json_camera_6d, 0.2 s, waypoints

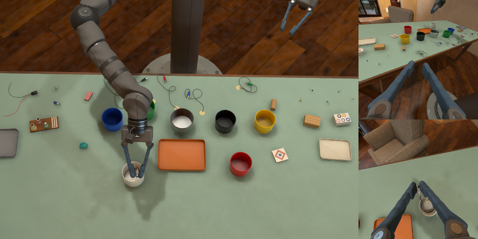R -141 178 1549, -4 95 31, -100 -4 -1, 8. L 439 -365 1892, -51 86 -1, -82 -49 29, 23. Camera 2422, 3 -47 -88
{"right": {"position": [-0.141, 0.178, 1.549], "rotation": [0.000, 0.310, -0.951, -0.999, -0.038, -0.012], "gripper": 0.008}, "left": {"position": [0.439, -0.365, 1.892], "rotation": [-0.249, -0.155, -0.956, -0.822, -0.488, 0.294], "gripper": 0.023}}

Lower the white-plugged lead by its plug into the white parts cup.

{"right": {"position": [-0.170, 0.192, 1.558], "rotation": [0.004, 0.307, -0.952, -0.999, -0.033, -0.015], "gripper": 0.008}, "left": {"position": [0.440, -0.365, 1.892], "rotation": [-0.249, -0.156, -0.956, -0.822, -0.488, 0.294], "gripper": 0.023}}
